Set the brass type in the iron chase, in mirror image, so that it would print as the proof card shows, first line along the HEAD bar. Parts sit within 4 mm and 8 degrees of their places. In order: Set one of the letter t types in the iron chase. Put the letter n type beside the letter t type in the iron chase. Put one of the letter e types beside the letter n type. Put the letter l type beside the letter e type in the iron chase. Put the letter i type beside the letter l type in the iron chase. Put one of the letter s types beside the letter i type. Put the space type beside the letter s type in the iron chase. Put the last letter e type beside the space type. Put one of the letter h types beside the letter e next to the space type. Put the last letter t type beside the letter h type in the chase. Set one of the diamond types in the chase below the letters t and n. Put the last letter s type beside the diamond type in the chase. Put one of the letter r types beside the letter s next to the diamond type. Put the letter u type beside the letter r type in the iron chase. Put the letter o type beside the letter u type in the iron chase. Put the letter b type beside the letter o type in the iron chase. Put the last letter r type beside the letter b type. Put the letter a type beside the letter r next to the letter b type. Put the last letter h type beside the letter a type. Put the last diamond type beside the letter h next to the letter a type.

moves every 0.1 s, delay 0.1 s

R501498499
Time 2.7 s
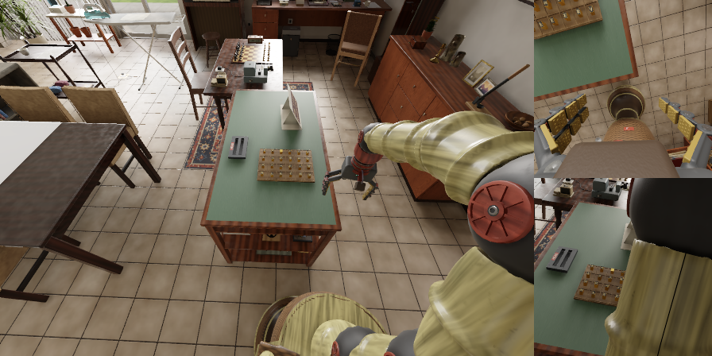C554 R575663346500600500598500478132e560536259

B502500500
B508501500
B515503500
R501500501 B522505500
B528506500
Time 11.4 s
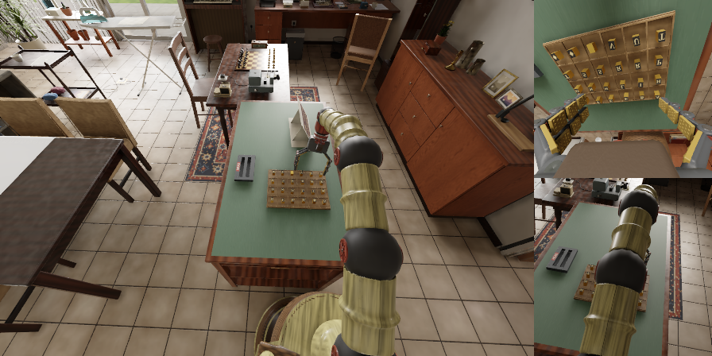C554 R556702403484592464598510481132e558597330

B486551500
B486554500
B485556500
B484558500
B484560500
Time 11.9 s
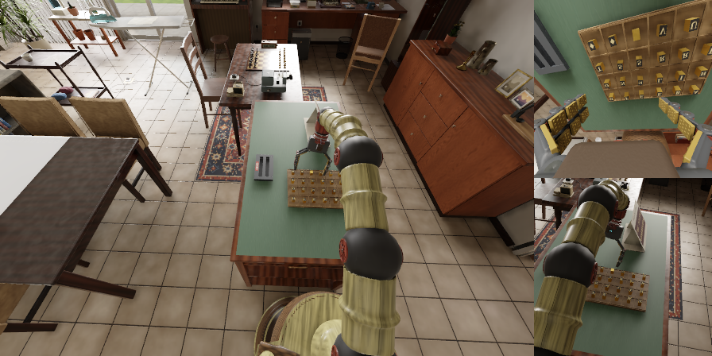C554 R556702403484592464598510481132e558598330

B484561500
B483561500
B483560500
B484559500
B485558500
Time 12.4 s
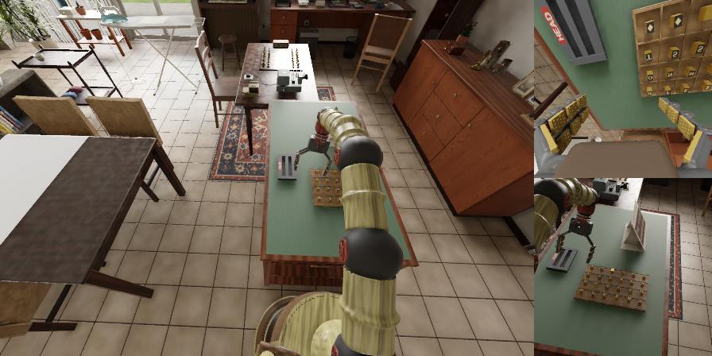C554 R556702403484592464598510481132e559597330

B485556499
B486553499
B487549500
B488545500
B489541500
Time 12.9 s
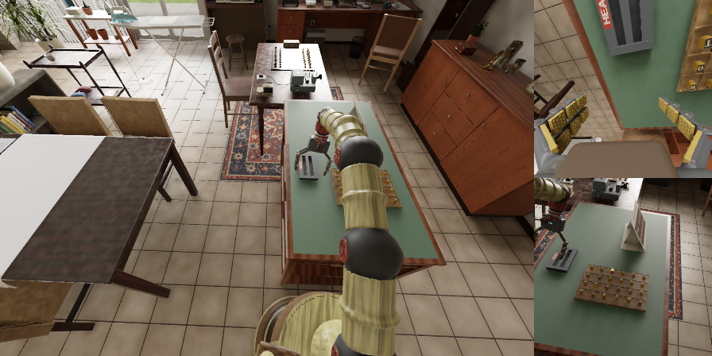C554 R557702403484592464598510481132e560597330

B490536500
B491531500
B493525500
B495520500
B496514500
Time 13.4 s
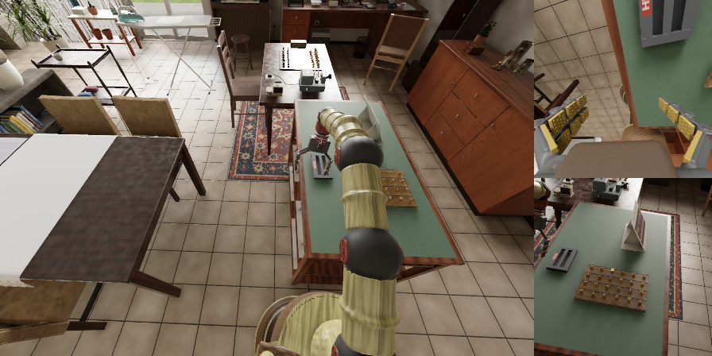C554 R557701403484592464598510481132e562597330

B498508500
B499503499
B499503494
B499507488
B499511481
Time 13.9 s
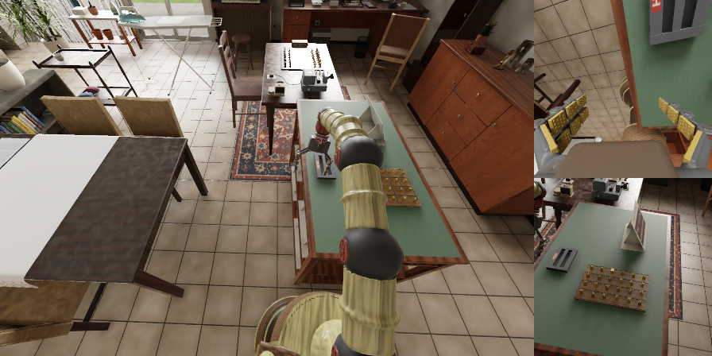C554 R556702403484592464598510481132e561598330

B498516474
B497520467
B496524461
B495528455
B495531449
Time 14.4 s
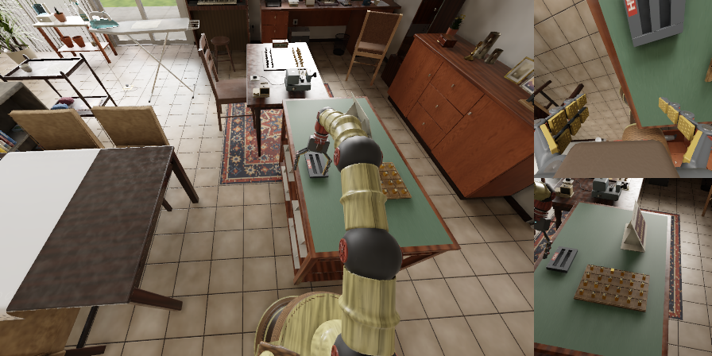C554 R556702403484592464598510481132e562598330

B495534444
B495538439
B495541434
B495544430
B494546426
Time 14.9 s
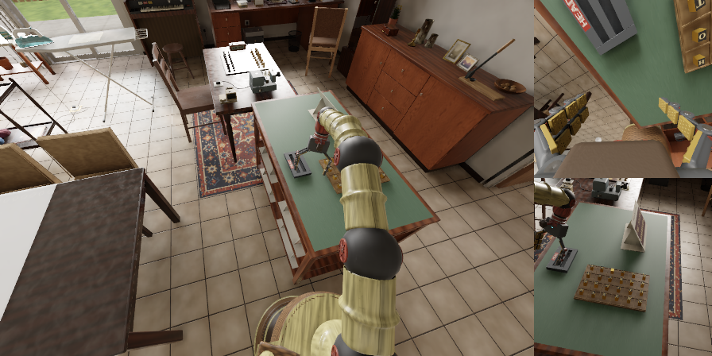C554 R556702403484592464598510481132e562598330

B494548423
B494550420
B494551418
B494552416
B495552415
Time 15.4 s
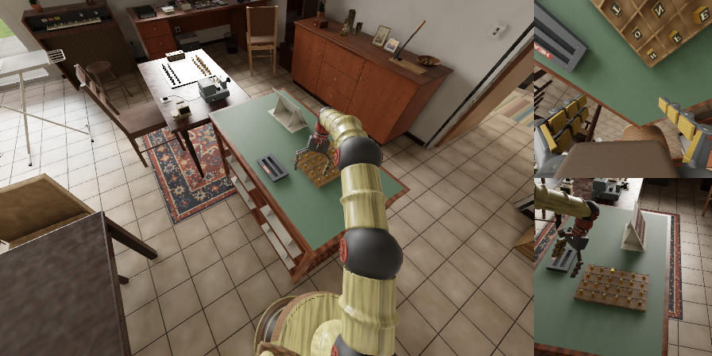C554 R556702403484592464598510481132e562598330

B495553415
B494553415
B494552416
B494552417
B494551419
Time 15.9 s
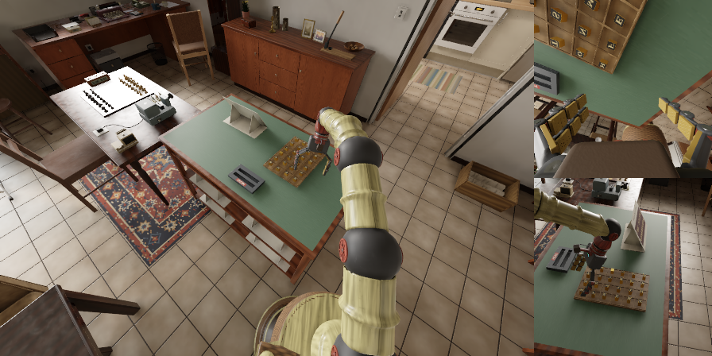C554 R556702403483592464598510481132e562598330

B494549421
B494547424
B494545427
B495543431
B495540436
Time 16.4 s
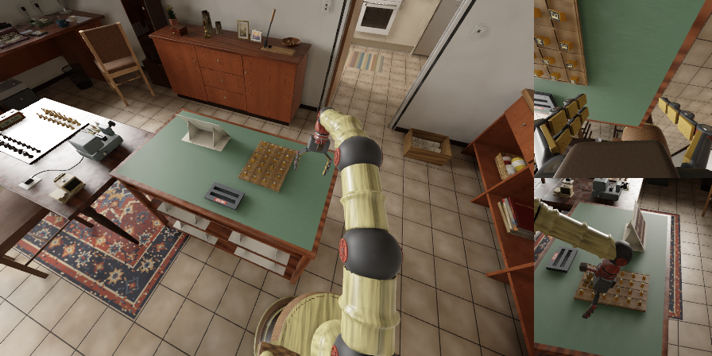C554 R556702403483592464598510481132e562598330

B495537441
B496534446
B496530451
B496526457
B496523463
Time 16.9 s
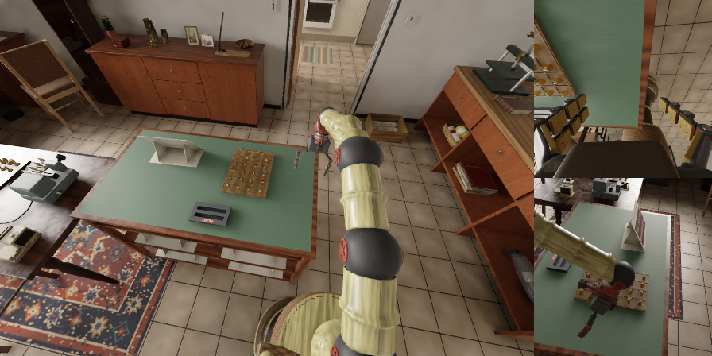C554 R557702403483592464598510481132e563598330

B497519470
B498514476
B498510483
B499506490
B500504496
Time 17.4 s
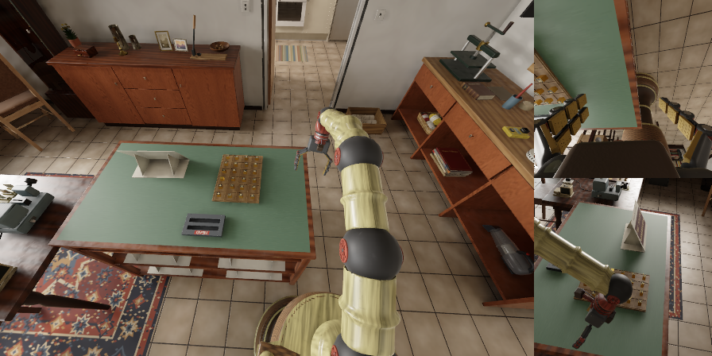C554 R557702403483592464598510481132e562598330

B500506500
B499514501
B499523500
R497498499500500500500 B499532500
B499540500
